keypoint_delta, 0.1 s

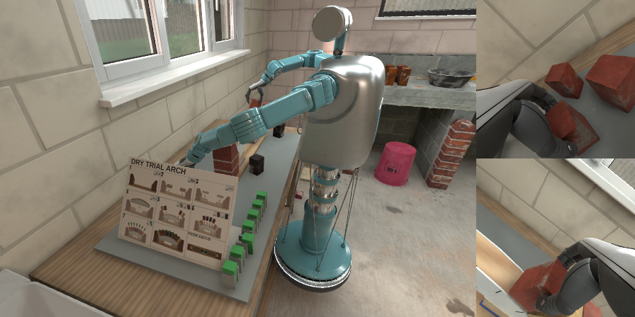R 90 433 1416, -6 99 -12, -94 -1 33, 50, tips 15 13 125, 21 78 126, 5 78 126. L -247 613 857, 0 100 1, 100 0 1, 65, tips 15 -7 125, 21 -87 126, 4 -86 125. Base. Camera 709, -1 50 86, 100 2 0

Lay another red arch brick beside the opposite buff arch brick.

R499508496486500505515500495t502528495i499483497m500489497 L501508500473500500527500500t500490500i500511500m500512500 B500500500
